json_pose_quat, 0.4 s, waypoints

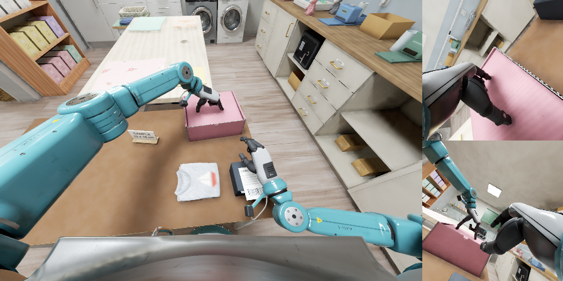R 391 -106 965, 80 37 -48, 50 4 86, 28, tips 15 17 124, 15 77 125, 6 44 75. L 634 3 917, 21 3 -98, -13 99 0, 69, tips 15 10 123, 16 -105 124, 6 -44 74. Base. Head 0 54. Camera 136 0 1364, 58 0 -81, 0 -100 0
{"right": {"position": [0.391, -0.106, 0.965], "rotation": [0.235, 0.525, 0.682, 0.452], "gripper": 0.028, "thumb": [0.015, 0.017, 0.124], "index": [0.015, 0.077, 0.125], "middle": [0.006, 0.044, 0.075]}, "left": {"position": [0.634, 0.003, 0.917], "rotation": [0.106, -0.066, 0.992, 0.007], "gripper": 0.069, "thumb": [0.015, 0.010, 0.123], "index": [0.016, -0.105, 0.124], "middle": [0.006, -0.044, 0.074]}, "base": [0.000, 0.000, 0.000], "head": [-0.001, 0.949]}

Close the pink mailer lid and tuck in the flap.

{"right": {"position": [0.345, -0.138, 0.960], "rotation": [0.258, 0.491, 0.674, 0.488]}, "left": {"position": [0.620, 0.006, 0.913], "rotation": [0.104, -0.059, 0.993, 0.002], "gripper": 0.067, "thumb": [0.021, 0.008, 0.123], "index": [0.017, -0.108, 0.122]}}
